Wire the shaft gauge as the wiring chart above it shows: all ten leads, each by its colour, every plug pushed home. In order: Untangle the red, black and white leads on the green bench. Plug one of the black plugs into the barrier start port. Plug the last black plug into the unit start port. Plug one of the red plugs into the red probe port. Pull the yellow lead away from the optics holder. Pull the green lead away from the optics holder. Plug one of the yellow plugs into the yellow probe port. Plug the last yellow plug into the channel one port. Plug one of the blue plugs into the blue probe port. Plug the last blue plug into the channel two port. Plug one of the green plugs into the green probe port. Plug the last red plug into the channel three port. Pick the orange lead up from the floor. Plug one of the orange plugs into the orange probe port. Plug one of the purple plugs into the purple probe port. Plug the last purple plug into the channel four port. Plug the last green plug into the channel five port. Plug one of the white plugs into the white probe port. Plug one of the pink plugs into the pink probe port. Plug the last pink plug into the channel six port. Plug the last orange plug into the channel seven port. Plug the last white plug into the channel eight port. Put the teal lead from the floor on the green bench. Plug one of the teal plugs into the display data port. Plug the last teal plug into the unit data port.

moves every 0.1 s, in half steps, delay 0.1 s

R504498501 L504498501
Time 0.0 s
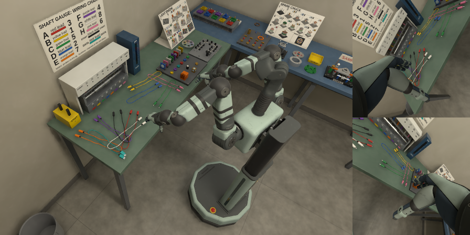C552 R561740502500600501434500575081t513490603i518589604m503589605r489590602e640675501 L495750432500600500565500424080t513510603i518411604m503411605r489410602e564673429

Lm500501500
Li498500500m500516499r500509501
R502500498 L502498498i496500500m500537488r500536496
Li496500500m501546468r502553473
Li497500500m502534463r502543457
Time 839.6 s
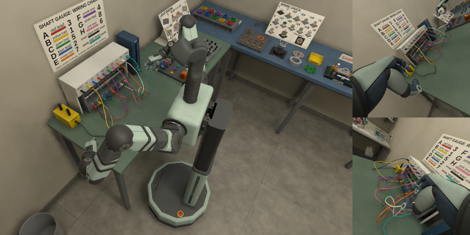C552 R480749536477591465409467473013t514521590i514557591m505537563r492534556e529663534 L429750392509591541541534415013t514479590i514442591m505464563r492466556e470664354

R496508487502476502500e510514520
R502504492502486502500e514508513
hold
R502498498
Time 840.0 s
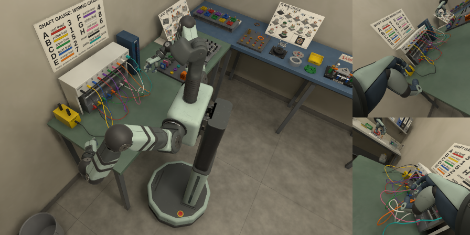C552 R479750534481591463415466460013t514521590i514557591m505537563r492534556e530665536 L429750392509591541541534415013t514479590i514442591m505464563r492466556e470664354

hold
hold
hold
hold
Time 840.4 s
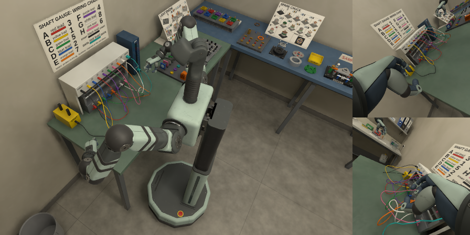C552 R479750534481591463415466460013t514521590i514557591m505537563r492534556e531665536 L429750392509591541541534415013t514479590i514442591m505464563r492466556e470664354

hold
hold
hold
hold
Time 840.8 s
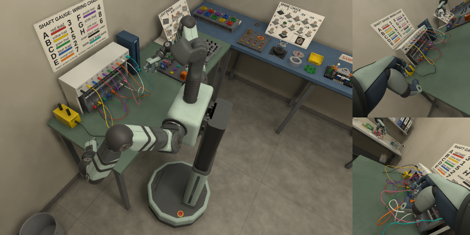C552 R479750534481591463415466460013t514521590i514557591m505537563r492534556e531665536 L429750392509591541541534415013t514479590i514442591m505464563r492466556e470664354

hold
hold
hold
hold
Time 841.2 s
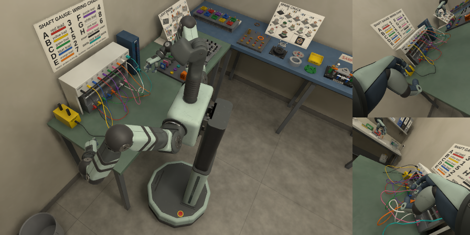C552 R479750534481591463415466460013t514521590i514557591m505537563r492534556e531665536 L429750392509591541541534415013t514479590i514442591m505464563r492466556e470664354

done
